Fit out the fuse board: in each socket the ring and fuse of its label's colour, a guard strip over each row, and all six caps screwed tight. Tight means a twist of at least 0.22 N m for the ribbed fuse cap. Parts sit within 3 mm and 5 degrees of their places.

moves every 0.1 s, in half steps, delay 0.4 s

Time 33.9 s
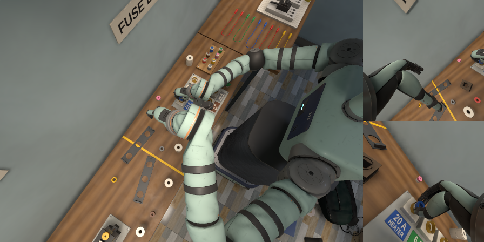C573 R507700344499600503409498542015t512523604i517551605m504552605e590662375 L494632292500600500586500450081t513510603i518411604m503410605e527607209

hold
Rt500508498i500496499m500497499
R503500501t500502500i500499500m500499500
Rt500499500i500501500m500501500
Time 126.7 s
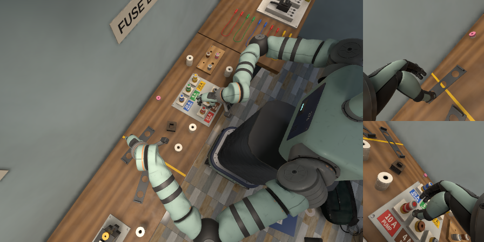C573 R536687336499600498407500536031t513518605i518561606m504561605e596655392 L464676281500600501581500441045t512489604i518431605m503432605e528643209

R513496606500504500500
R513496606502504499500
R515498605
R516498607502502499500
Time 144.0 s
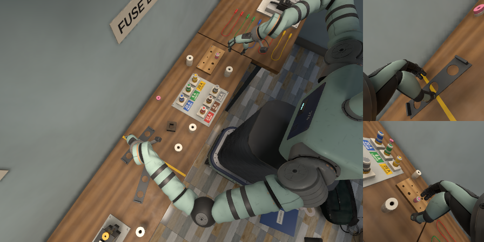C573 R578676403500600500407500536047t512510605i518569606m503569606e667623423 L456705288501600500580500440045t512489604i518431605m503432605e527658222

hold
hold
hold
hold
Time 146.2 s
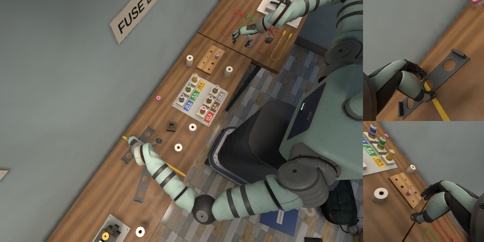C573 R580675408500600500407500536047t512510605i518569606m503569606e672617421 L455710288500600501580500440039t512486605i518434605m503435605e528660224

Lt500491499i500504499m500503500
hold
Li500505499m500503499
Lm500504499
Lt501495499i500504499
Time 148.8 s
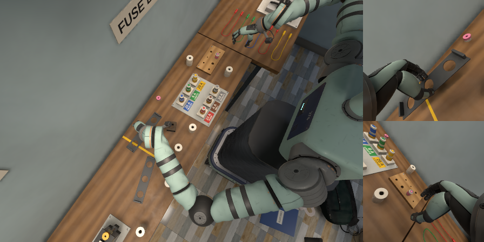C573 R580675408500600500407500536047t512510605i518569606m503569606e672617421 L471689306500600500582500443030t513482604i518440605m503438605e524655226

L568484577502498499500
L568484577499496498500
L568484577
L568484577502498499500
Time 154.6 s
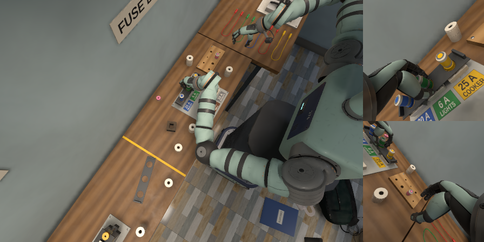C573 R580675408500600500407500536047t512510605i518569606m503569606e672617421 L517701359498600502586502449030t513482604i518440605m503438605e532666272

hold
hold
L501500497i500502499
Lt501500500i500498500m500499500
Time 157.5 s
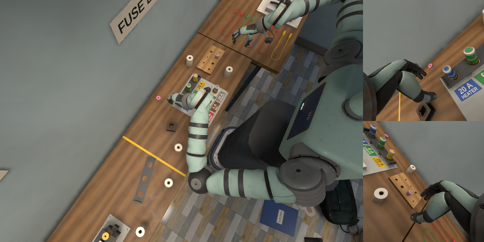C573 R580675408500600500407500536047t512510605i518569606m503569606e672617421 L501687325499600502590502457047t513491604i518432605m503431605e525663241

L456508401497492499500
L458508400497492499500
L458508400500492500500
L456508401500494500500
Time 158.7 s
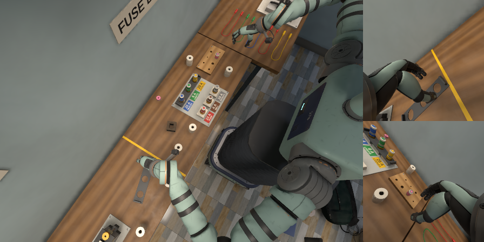C573 R580675408500600500407500536047t512510605i518569606m503569606e672617421 L471695259500600501596500471047t513491604i518432605m503431605e541646194

L498530492
L502520499
L503514501
L503512501
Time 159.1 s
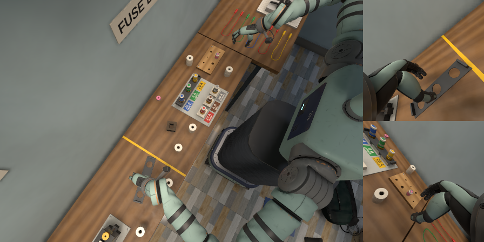C573 R580675408500600500407500536047t512510605i518569606m503569606e672617421 L466701247500600501597500474047t513491604i518432605m503431605e543647191

L502506499
L502500499500498500500
hold
hold
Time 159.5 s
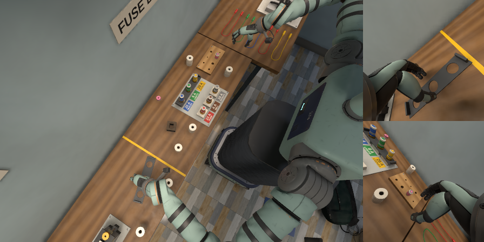C573 R580675408500600500407500536047t512510605i518569606m503569606e672617421 L466706247500600501597500475047t513491604i518432605m503431605e544649192

hold
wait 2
L503496501
hold
hold
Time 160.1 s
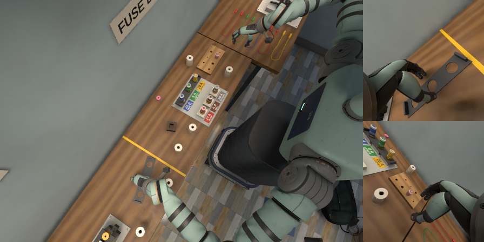C573 R580675408500600500407500536047t512510605i518569606m503569606e672617421 L466706247500600501597500475047t513491604i518432605m503431605e544650192

hold
L503506501
L501516502
L501518502
L501514502
L502506499
hold
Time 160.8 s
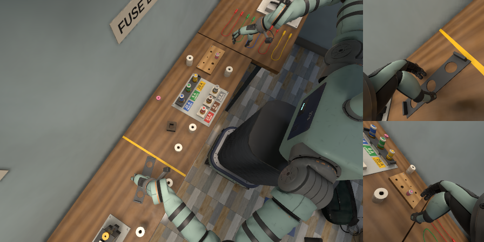C573 R580675408500600500407500536047t512510605i518569606m503569606e672617421 L466709247500600501597500476047t513491604i518432605m503431605e544651193

hold
Lt500497500i500503500m500503500
Lt500495500i500505500m500505500
Lt500495500i500505500
Lt500495500i500505500m500505500
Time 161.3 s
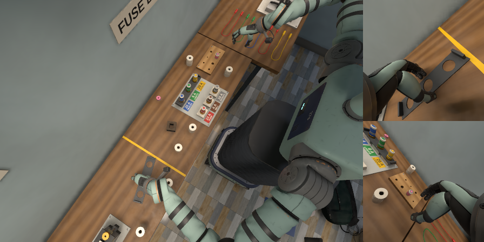C573 R580675408500600500407500536047t512510605i518569606m503569606e672617421 L466710248500600501597500475046t513490604i518432605m503431605e544653193

Lt500499500i500502500m500505500
Lt500501500i500499500m500505500
Lt500498500i500502500m500499500
Lt500493500i500504500m500500499
Lt501491499
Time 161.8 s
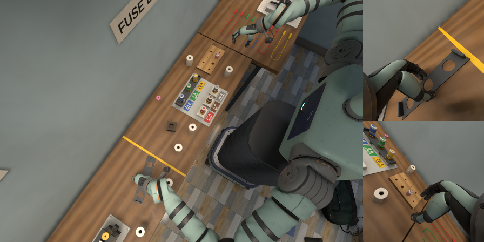C573 R580675408500600500407500536047t512510605i518569606m503569606e672617421 L466710248500600501597500475038t513487604i518436605m503435605e544652193

Li500505499m500502500
Li499505499m500503500
Lt500495499i499505499
Lt500494500i500505500m500503500
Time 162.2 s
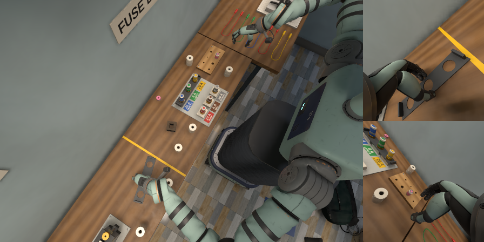C573 R580675408500600500407500536047t512510605i518569606m503569606e672617421 L466710248500600501597500475035t513484604i518437606m503436604e544652193

hold
L502500499t500494499i500504499
L502498499
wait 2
L502496499
L502494499
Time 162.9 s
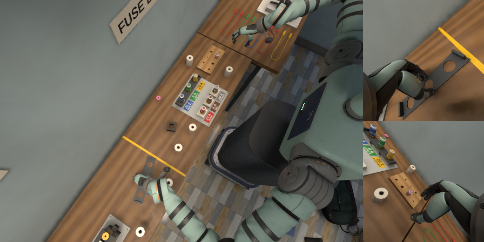C573 R580675408500600500407500536047t512510605i518569606m503569606e672617421 L466710248500600501597500475030t513482604i518441605m503438605e544652193

L502488499
L502480499500502500500
L505464502
L508448507500502500500t501495499i500504500m500503499
L521434523500504500500t500496500m500503500
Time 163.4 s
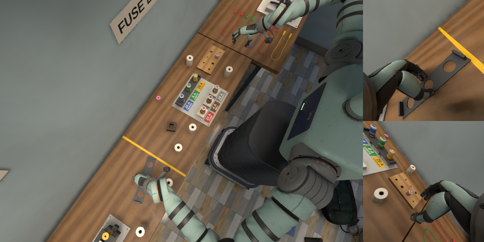C573 R580675408500600500407500536047t512510605i518569606m503569606e672617421 L466709248500600500597500475030t512482604i518440605m503438605e544652193

L526440532500504500500t500500501i500501501m500504500
L516468517t499501502i500502501m500504501
Lt499500502i500502501m500504501
L502496499t500498500i500504500m500504500
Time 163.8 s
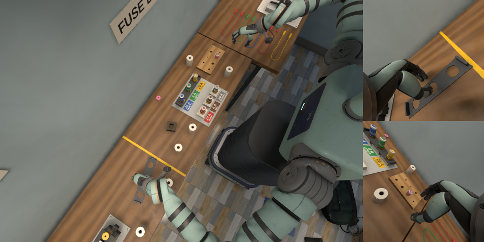C573 R580675408500600500407500536047t512510605i518569606m503569606e672617421 L468699250500600500596500473019t513475603i518446604m503441604e543646191

Lt500495500i500505500m500505500
Lt500494500i500505500m500506500
Li500505500m500505500
Lt500495500i500505500m500506500
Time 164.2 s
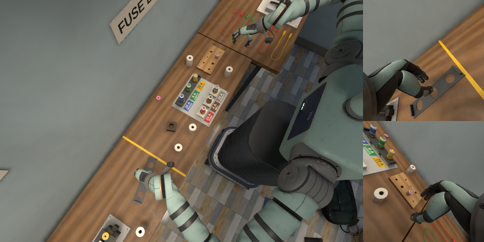C573 R580675408500600500407500536047t512510605i518569606m503569606e672617421 L470695252500600500596500473017t513476605i518447605m503445606e543644191

Lt500495500i500505500m500506500
L501498497t500504500i500495500m500496500
L496500488t500511500i500487500m500488500
L490504481t500517500i500482500m500483500
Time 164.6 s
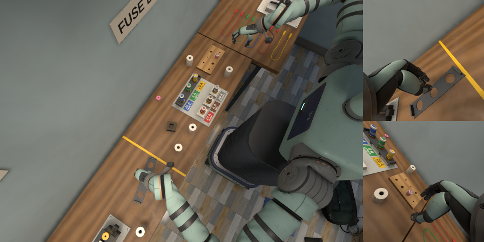C573 R580675408500600500407500536047t512510605i518569606m503569606e672617421 L470695252500600500596500473004t513470605i518454605m503452605e543643191

L487516475500502500500t500518500i500481500m500482500
L488528477
L493530486
L500524496
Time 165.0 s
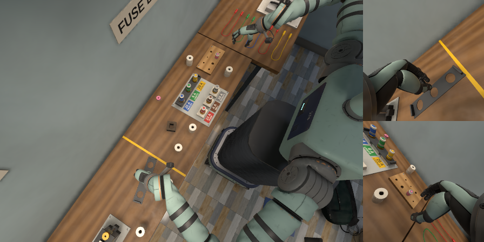C573 R580675408500600500407500536047t512510605i518569606m503569606e672617421 L468696250500600500596500473020t513477605i518444606m503444606e543643191

L502518499m500499500
L502512499
L502510499
L503508501
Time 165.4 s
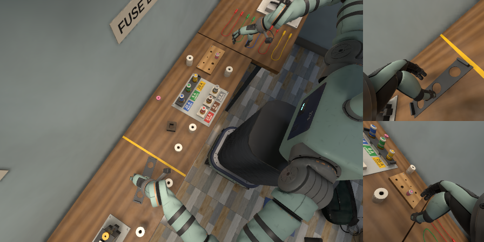C573 R580675408500600500407500536047t512510605i518569606m503569606e672617421 L466702247500600500596500472044t513489605i518432606m503432606e544647191

hold
L502498499
hold
hold
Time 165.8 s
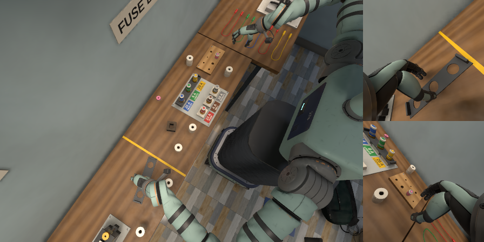C573 R580675408500600500407500536047t512510605i518569606m503569606e672617421 L466705247500600500596500472045t513490605i518432606m503432606e544649192

hold
L502508499
L503518501
L503520501
L502516499
hold
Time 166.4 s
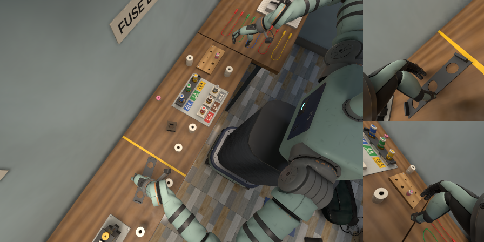C573 R580675408500600500407500536047t512510605i518569606m503569606e672617421 L466707247500600500596500472045t513490605i518432606m503432606e544649192

hold
Lt500497500i500503500m500503500
L502500499t500495500i500505500m500505500
hold
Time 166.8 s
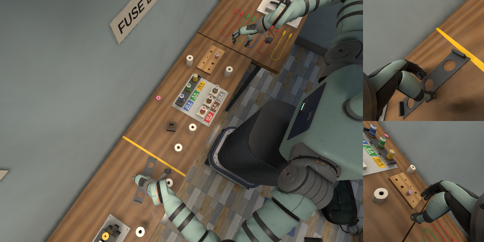C573 R580675408500600500407500536047t512510605i518569606m503569606e672617421 L466710247500600500596500472045t513490605i518432606m503432605e544652193

Lt500495500i500505500m500505500
Lt500495500i500506500m500505500
Lt500500499i500501500m500501500
Lt500495499i500503499
Lt501492499i500504499m500501499
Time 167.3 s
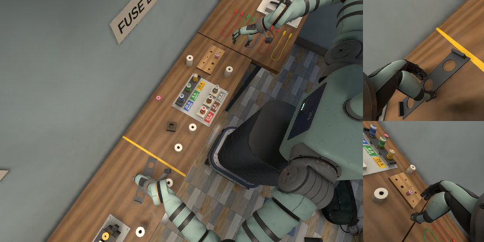C573 R580675408500600500407500536047t512510605i518569606m503569606e672617421 L467710247500600500596500472040t513488605i518435606m503436605e544652193

hold
Li500505499m500503499
Lt500493499
Lt500494499m500503500
Lt500494499i500504500m500503500
Lt500493499
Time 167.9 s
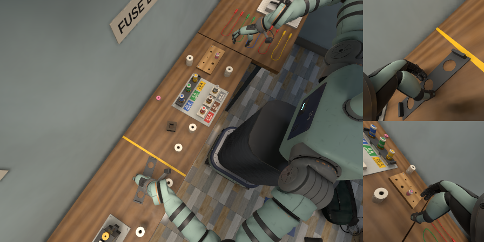C573 R580675408500600500407500536047t512510605i518569606m503569606e672617421 L467710247500600500596500472031t513483604i518440605m503438605e544652193

hold
L501498497i500504499
hold
L502498499
L504496498
L504494498
L502488499
L502480499
L504466503500502500500
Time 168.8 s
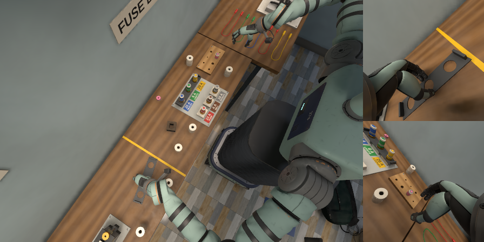C573 R580675408500600500407500536047t512510605i518569606m503569606e672617421 L467710247500600500596500472030t512483604i518441605m503439605e544651192

L506448508500504500500
L519432524500504500500
L536426542500504500500
L551444561500504500500
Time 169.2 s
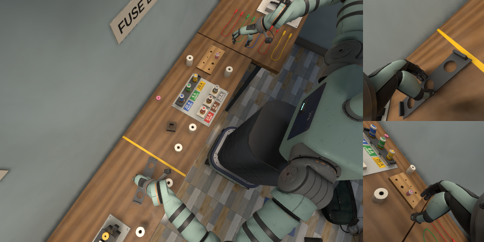C573 R580675408500600500407500536047t512510605i518569606m503569606e672617421 L467704247500600500596500471030t512483604i518441605m503439605e544649192

L563466575500506500500
L566478582500506500500
L567484584502506499500
L569488583501506497500
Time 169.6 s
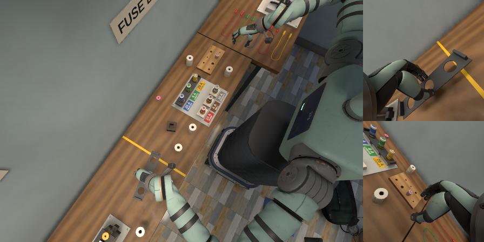C573 R580675408500600500407500536047t512510605i518569606m503569606e672617421 L475692258500600500595500468030t512483604i518441605m503439605e543642190

L568488582499506498500
L566488583500506500500
L566488583502506499500
L568486582502506499500
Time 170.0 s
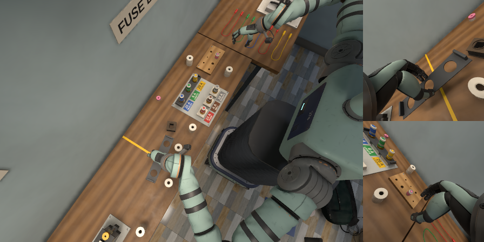C573 R580675408500600500407500536047t512510605i518569606m503569606e672617421 L490689277500600499593500464030t512483604i518441605m503439605e538646196

L568486582500506500500
L569488583500506500500
L568488582501506497500
L566488583501506497500
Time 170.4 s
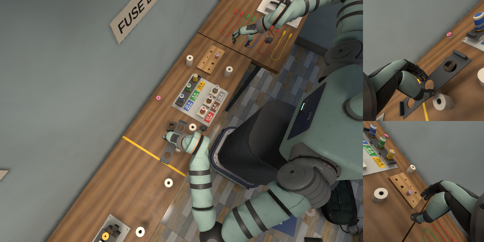C573 R580675408500600500407500536047t512510605i518569606m503569606e672617421 L505687295499600500592500460030t512483604i518441605m503439605e531653209

L566486583500506500500e485522603
L567486580500506500500
L567488580502506499500
L567488580502506499500
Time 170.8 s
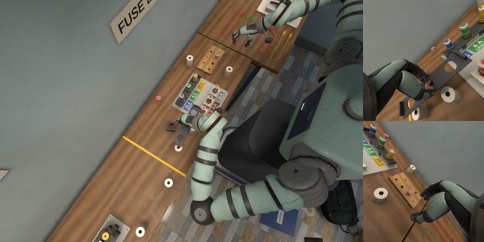C573 R580675408500600500407500536047t512510605i518569606m503569606e672617421 L519685314500600500590500456030t512483604i518441605m503439605e525658229

L565486576
L558488567500504500500
L547492554502506499500
L532506535502504499500e520514542
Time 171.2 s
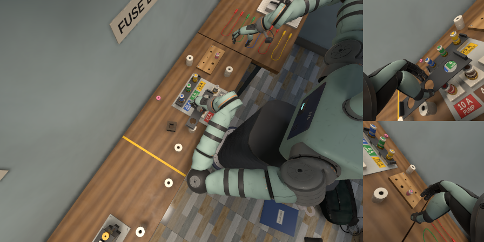C573 R580675408500600500407500536047t512510605i518569606m503569606e672617421 L532683330500600500588500452030t512483604i518441605m503439605e524660253

L518520517
L507520505
L502516499
L501514497
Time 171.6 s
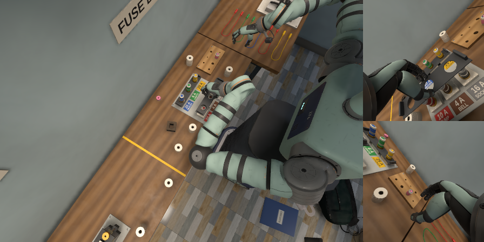C573 R580675409500600500407500536047t512510605i518569606m503569606e672617421 L543683343500600499586500450030t512483604i518441605m503439605e527659268

L501512497
hold
hold
hold
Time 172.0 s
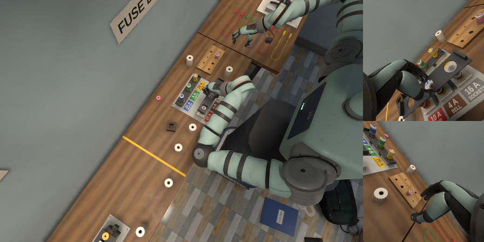C573 R580675408500600500407500536047t512510605i518569606m503569606e672617421 L543687344500600500586500450030t512483604i518441605m503439605e529663269

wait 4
L499498494
hold
hold
hold
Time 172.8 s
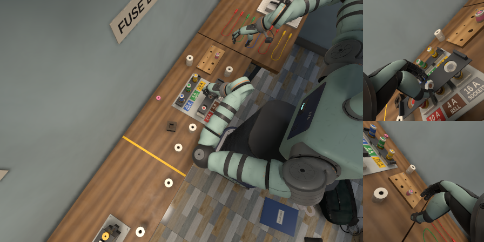C573 R580675408500600500407500536047t512510605i518569606m503569606e672617421 L543688344500600500586500450030t512483604i518441605m503439605e529663268

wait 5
L502508499501500502500
L503522501502498504500
L502532499
L501538497
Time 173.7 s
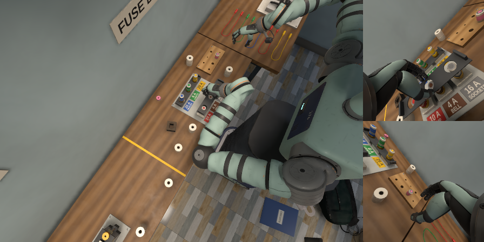C573 R580675408500600500407500536047t512510605i518569606m503569606e672617421 L543689343500600500586500450030t512483604i518441605m503439605e529663268

L501530497
L501518497
L503510496
L501504497
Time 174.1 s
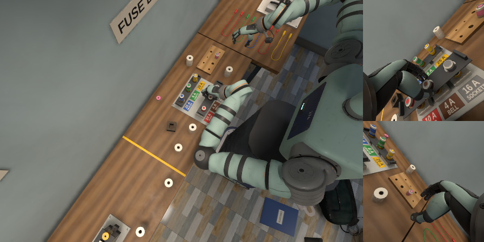C573 R580675408500600500407500536047t512510605i518569606m503569606e672617421 L543697344499600500587501451030t512483604i518441605m503439605e531667266

L501500497
L501498497
hold
hold
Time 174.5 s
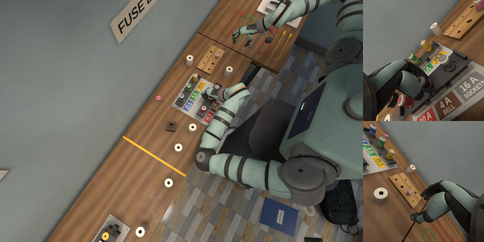C573 R580675408500600500407500536047t512510605i518569606m503569606e672617421 L543699344499600500587502450030t512483604i518441605m503439605e531668265

L501498497500498500500
L499498498
hold
hold
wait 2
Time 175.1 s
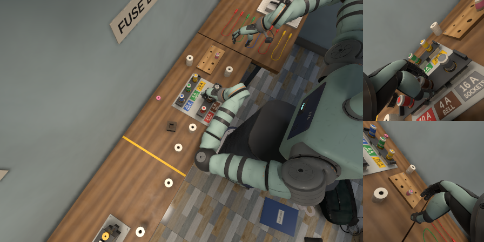C573 R580675408500600500407500536047t512510605i518569606m503569606e672617421 L543699344499600500587501451030t512483604i518441605m503439605e532668266

L501498497
L501500497
L501500497
L501500497
L501500497
L501500497
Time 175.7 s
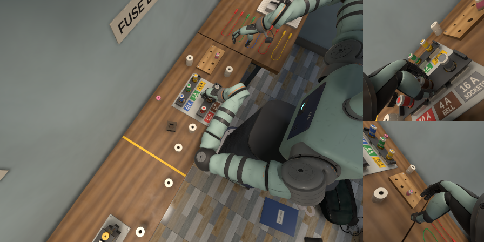C573 R580675408500600500407500536047t512510605i518569606m503569606e672617421 L543700344499600500587501451030t512483604i518441605m503439605e532668265

hold
hold
hold
L501500497
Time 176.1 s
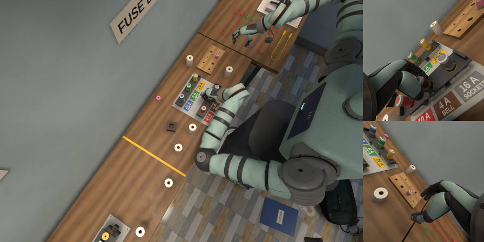C573 R580675408500600500407500536047t512510605i518569606m503569606e672617421 L543700344499600500587501451030t512483604i518441605m503439605e532669265

L501504497
L501508497
L501508497
L503506496
hold
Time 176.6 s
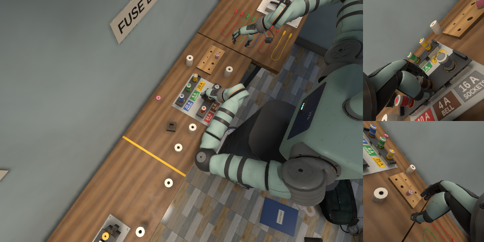C573 R580675408500600500407500536047t512510605i518569606m503569606e672617421 L543701344499600500587501451030t512483604i518441605m503439605e532669265

hold
hold
Lt501494499i500503499m500502499
L499500498t501499500i500497500m500498500
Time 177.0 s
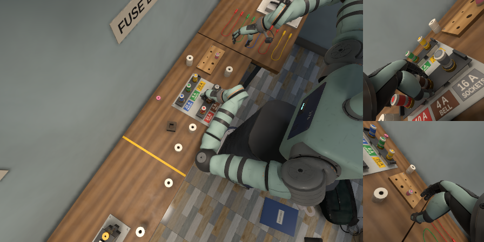C573 R580675408500600500407500536047t512510605i518569606m503569606e672617421 L543703344499600500587501451030t512483604i518441605m503439605e532669265

Lt501505500i500492500m500494500
Lt500508500i500490500m500492500
Lt500509500
Lt500509500i500496500
Lt501507500
Lt501503500
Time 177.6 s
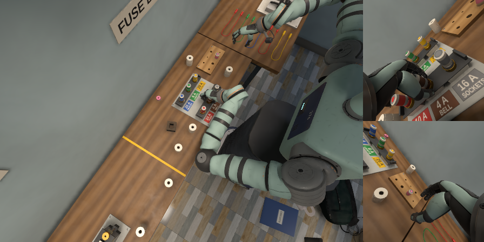C573 R580675408500600500407500536047t512510605i518569606m503569606e672617421 L543703344499600500587501451040t512486604i518433605m503433605e532669265

Lt500499500
hold
L501494497t500497500
L501482497
